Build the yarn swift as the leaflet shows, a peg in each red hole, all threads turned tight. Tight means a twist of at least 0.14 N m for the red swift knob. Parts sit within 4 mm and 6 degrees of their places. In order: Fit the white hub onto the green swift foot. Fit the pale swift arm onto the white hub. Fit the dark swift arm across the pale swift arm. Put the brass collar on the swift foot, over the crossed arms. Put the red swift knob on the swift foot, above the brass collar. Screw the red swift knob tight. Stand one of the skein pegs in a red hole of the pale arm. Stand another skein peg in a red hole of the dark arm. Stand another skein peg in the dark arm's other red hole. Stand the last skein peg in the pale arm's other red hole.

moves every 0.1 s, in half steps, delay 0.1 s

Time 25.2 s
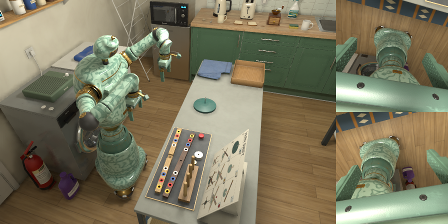C540 R446715502500600500468500405110e399680450 L487699572501600500468500405110e479657643

hold
R497496501 L497494501
R497486501e495482502 L497484501e489476500
R497472501e490464505 L497472501e482458502
R497458501e487450506 L496458501e478444501
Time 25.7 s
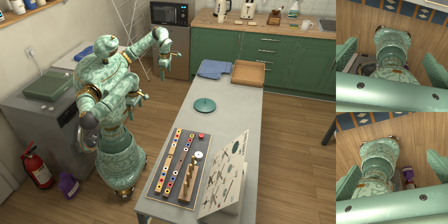C540 R446713502500600500468500405110e399679450 L488697572500600500468500405110e478655643

R496450501e487446508 L495450502e478442501
R498442499e487440508 L497440501499500497500e477440498
R499448502e489446507 L500450500e484450498
R499454502e491450507 L500456500e486454497
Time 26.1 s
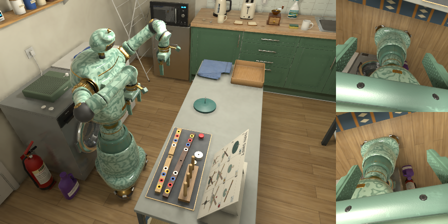C540 R445702502500600500468500405110e396668452 L487686572501600499467500405110e473643643

R500460500e492456506 L500462500e488456498
R500460500499500497500e492456506 L499460502e491458497
R500456500e492454506 L500456500e494462498
R500458500e492454506 L499458502500500500500e491456497
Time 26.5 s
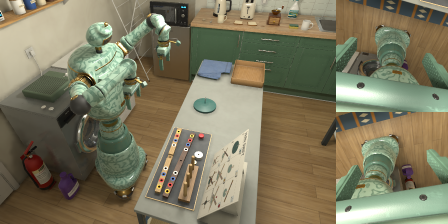C540 R445693502501600499468500405110e395658453 L487677572501600499468500405110e471634643

R500460500e494454504 L500458500e489454496
R498460499e494454504 L500458500e491454497
R500456500e494452504 L500456500e491454497
R500456500e494452506 L499456502e492456497
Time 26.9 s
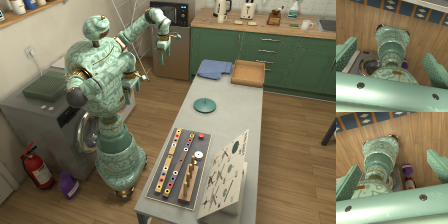C540 R445685502501600499468500405110e393648454 L487669572501600500467500405110e469625642

R499458502e496454505 L499458502e492458497
R500456500e496452505 L500458500e495460496
R500460500501500503500e496454505 L500460500e495458496
R500466500e495458502 L500468500e494458498
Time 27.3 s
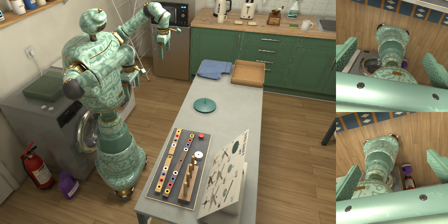C540 R446676502501600499468500405110e392638455 L487660572501600499468500405110e467616642

R500478500e496466501 L500478500e498468499
L500490500e501484498
L500498500499500502500
hold
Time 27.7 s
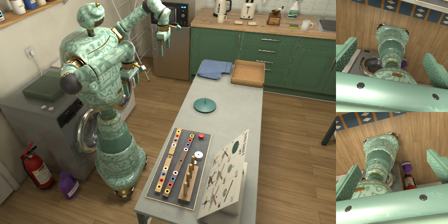C540 R446672502500600500468500405110e392631456 L487656572501600500468500405110e467610642

hold
hold
hold
B501499499
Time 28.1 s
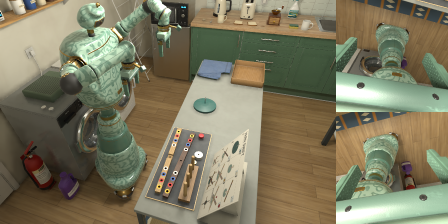C540 R446672502500600500468500405110e392632456 L487656572500600499468499405110e467610642

B504498497
B507497494
B509496491
B511495488
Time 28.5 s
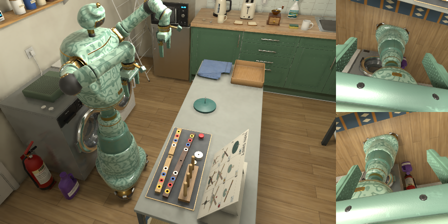C540 R446672500500600500467500406110e392632454 L489656570501600499466499406110e468610640

B514493486
B517492484
B519491482
B521490480
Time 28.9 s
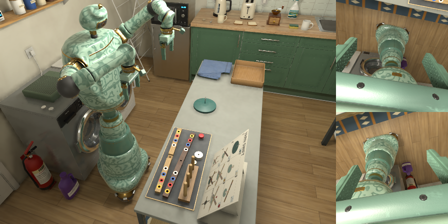C540 R447672492500600500463500407110e391632450 L493656560501600499463499407110e475610632

B523489479
B525488477
B526488475
B527487474
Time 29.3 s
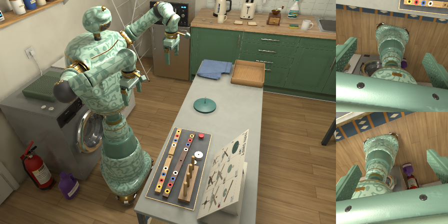C540 R449672480500600500457500410110e390632442 L499656545500600499457499410110e485610618

B528486473
B529485472
B529486472
B530486472
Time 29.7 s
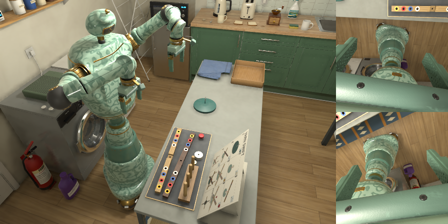C540 R450672465500600500450500413110e388632432 L504656526500600499450499414110e496610601

B529486472
B530485472
B529485472
B528486473
